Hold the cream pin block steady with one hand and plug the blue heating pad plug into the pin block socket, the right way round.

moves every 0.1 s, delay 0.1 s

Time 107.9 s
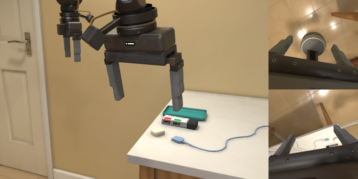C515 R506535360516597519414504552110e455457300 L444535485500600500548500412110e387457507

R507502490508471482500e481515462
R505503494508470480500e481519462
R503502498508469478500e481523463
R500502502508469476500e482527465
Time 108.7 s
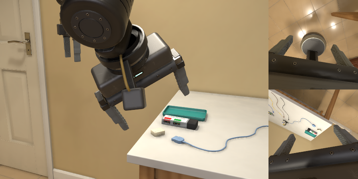C515 R509536358537573558417554485110e441474272 L444535485500600500548500412110e387457507

R508503516508487464500e493561477
R510503520508491464500e499565486
R509502524507495464500e503566493
R507501529505499466500e508567501
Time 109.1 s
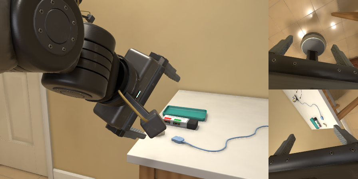C515 R511537364551545573455587479110e438495264 L444535485500600500548500412110e387457507

R506500532503503468500e512566510
R506499534502506471500e516565519
R506502534500509475500e520561528
R505504536497512480500e523556534
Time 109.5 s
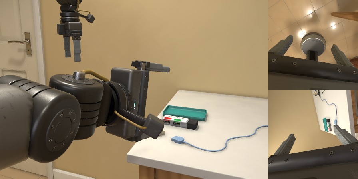C515 R514537375565516574494598483110e442520266 L444535485500600500548500412110e387457507

R501506539494512485500e526549541
R495508542491510489500e527543547
R490510544489508491500e528535550
R484511546486506494500e528528553
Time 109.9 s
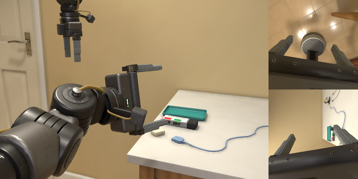C515 R515539390577505563513596476110e451540281 L444535485500600500548500412110e387457507

R480511546485503496500e527521554
R478509544483501497500e524515553
R478508539483499498500e522508549
R479506532483499498500e520501544
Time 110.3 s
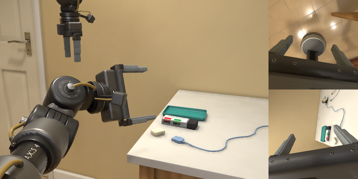C515 R508543407581511557517589458110e462548301 L444535485500600500548500412110e387457507

R481505525484498498500e517498538
R484504519485498498500e514495532
R487503515486498499500e511494527
R489502512488498499500e510493524
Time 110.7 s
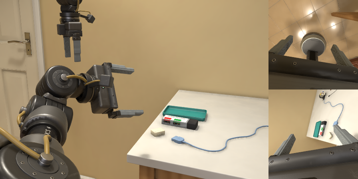C515 R501546418580522556521577440110e468548316 L444535485500600500548500412110e387457507

R491501509490498499500e508493519
R492502506491498499500e506494516
R494501505493498500500e506495512
R495501503495499500500
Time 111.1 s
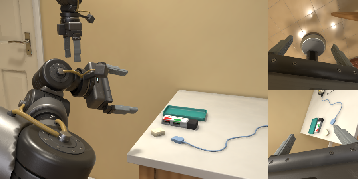C515 R497546421579529554524568430110e472546323 L444535485500600500548500412110e387457507

hold
hold
hold
R502503503498502501497 L503500499497508498496e495495501
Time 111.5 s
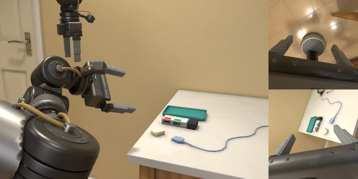C515 R496547422578531554524564427110e473544325 L444535485500600500548500412110e387457507

R506507505496505501491 L506501498495518496489
R511511507493508501500 L509502497492529492500e488499512
R515514507491510502489 L511503497490536489493e487505519
R514517509490511503500 L513503497490541486500
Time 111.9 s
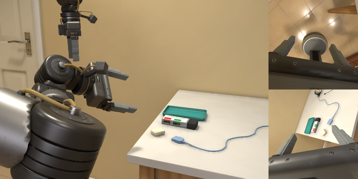C515 R499549424581534548520561424101e476538328 L446535484504600494530493405099e385456509

R514516509491511503494 L513503497491541485493
R515515508491511502500 L514503496492540483500
R515516508490512502494 L514502495493540481493
R515516508490512503500 L514502496494539479500e488512519
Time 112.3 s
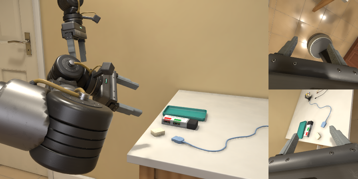C515 R504555427585542531506552415089e477538339 L451537483515596476474481405085e380460517

R514515509490511503494 L513502497496538477494
R514515508491511503500 L513502497497537475500
R515515508491511503494 L513501496498537474493
R515515508491511503500 L513502496498536473500
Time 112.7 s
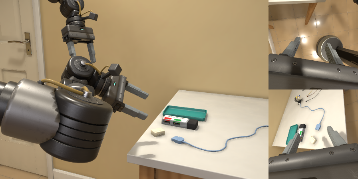C515 R510561430587548512491540409077e476541351 L457537481526588460427491432072e376465524

R514515508490511503494 L513501497499534471493
R513515508490511503500 L513502496500532469500e493517513
R513515508491511504495 L513500497502531468494e494515511
R513515509491511504500 L513500496503530467500
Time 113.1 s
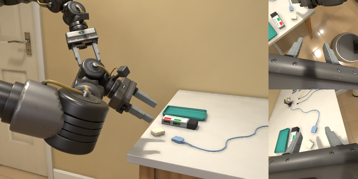C515 R516567433585552493476528407065e472544363 L462538480535576445407522471058e373472530

R514514508491511504500 L513500497503528466500
R514514509490511503500 L513501497504526464500
R513514509491511504500 L512501498504525463500
R511513508491510504500 L512500498505522464500
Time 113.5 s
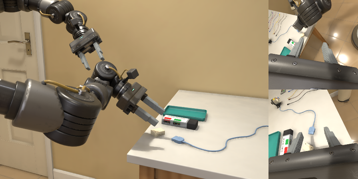C515 R521573436580554474461514409060e467546376 L467538479542561433421561507052e373479534

R510512507492509503500 L510500498505518466500
R510510506494507502500 L509500497504514471500
R507508505495505502500 L507500498503511477500e502514502
R504504503 L504500499502506487500e503507500
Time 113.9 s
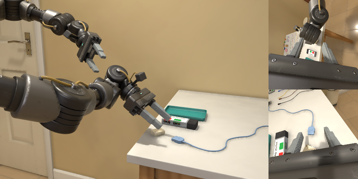C515 R526578439573554458449503414060e459546391 L471538478548546425460587527052e373488536

R501501501499501501500 Le500501500
L500499499500500499500
L500499499
hold
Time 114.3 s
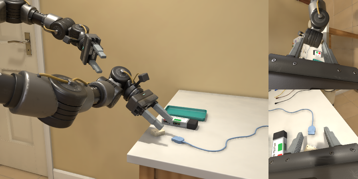C515 R527579440571554455447500415060e457545395 L472538478549541423472591531052e373489536

R504505499500500499497
R509512497500499499497
R514520494500498500500
R517523493
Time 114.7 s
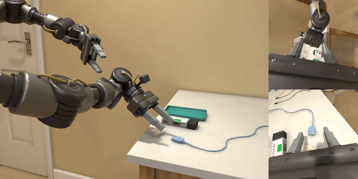C515 R528580439571554455447500415057e456546395 L472538478549541423472591531052e374490536

R516521493
R512516495500499500500
R506510497500499500493
hold
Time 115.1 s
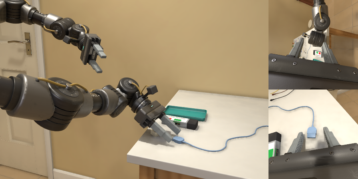C515 R534588437572554456448500415057e454548397 L472538478549541423472591531052e374490536

hold
hold
R500500500500500500460
R500500500500500500460
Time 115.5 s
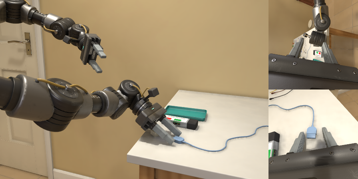C515 R534590436572554457449500414050e454548397 L472538478549541423472591531052e374490536

R500500500500500500464
hold
R500494499
R500485500
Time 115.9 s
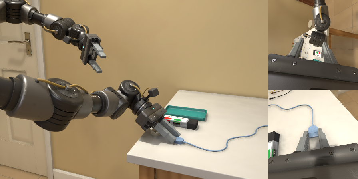C515 R534590436572554457449499414027e454548397 L472538478549541423472591531052e374490536

R500475499505498497500e514500481
R498471499513494493500e523506461
R496471497519490490500e528510445
R493470496525486489500e528509437
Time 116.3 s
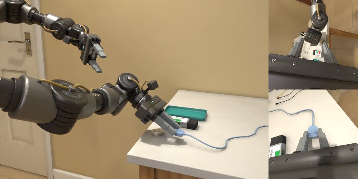C515 R534582437575554463451507413027e459548390 L472538478549541423472591531052e374489536

R491468495530484488500
R488467495535482489500 L503500496
R485470496536481491500 L507502490
R485472496536480493500e476554443 L514504483
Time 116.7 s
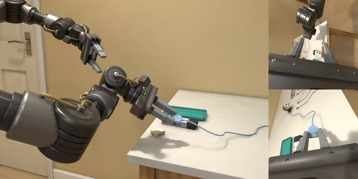C515 R531570435587549499473546415027e467553365 L472538477549541423472591531052e374490536

R486475495535480495500e460563449 L519505478
R487478494533481496500e454558456 L521505476
R486481494531481498500e455547466 L521505476
R485484495530480500500e464533470 L520505476
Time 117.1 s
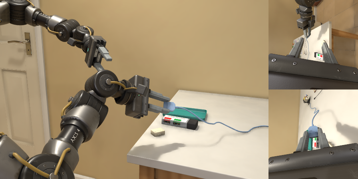C515 R525560434585535540495580440027e456573346 L478540470548541423472591531052e381491531

R484486495531477503500e476520467 L521506475
R482489495532474505500e487508462 L523506473
R481491495531471507500e493501462 L525507471
R480492495530469509500 L525507470
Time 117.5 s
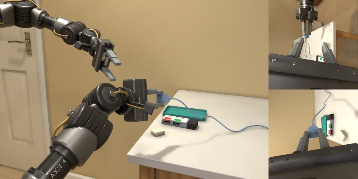C515 R520555432569514571506597476027e445582334 L486542460548541423472591531052e390494524

R481493496528467510500 L525506471
R482496496527467511500 L525506472
R485497497524467511500 L524506473
R487499497520468511500 L522506474
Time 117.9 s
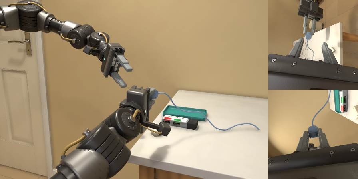C515 R513552430535489593496599513027e445580325 L496545449548541423472591531052e399498514

R490499497515472509500 L518505478
R492500498511477508500 L514503483
R495500499507485505500 L509502490
hold
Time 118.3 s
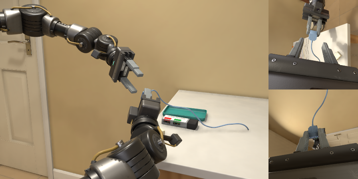C515 R509552429502470595476592530027e452575328 L503547440548541423472591531052e406501505

hold
hold
hold
hold
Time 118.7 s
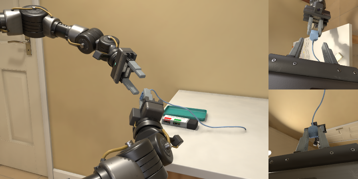C515 R508552429497467594472591531027e454573329 L504547439549541423472591531052e407502504

hold
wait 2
L504504492499500500500
L509509485498500501496
L511511481498499502500
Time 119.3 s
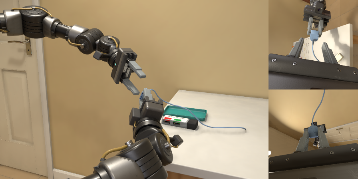C515 R508551429497467595472591531027e454573329 L505548438549541423472591530052e407502503

L510509485498499501494
L507505490
R499499500 L503503495499500500489
hold
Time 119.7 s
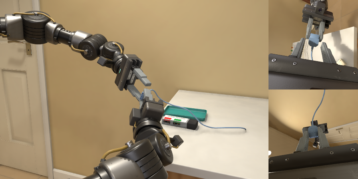C515 R508552429497467594472591531027e454574329 L509551432548540422470591528039e410507497

L500501499500500500465
hold
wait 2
R500499501500500500513
hold
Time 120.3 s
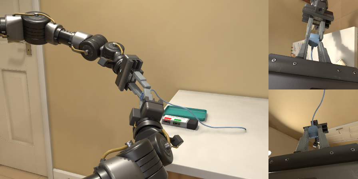C515 R508552429497467594472591531027e454573329 L509551432548540422470591528027e411508496

hold
R499500500
R499500498
R500503492 L501499503
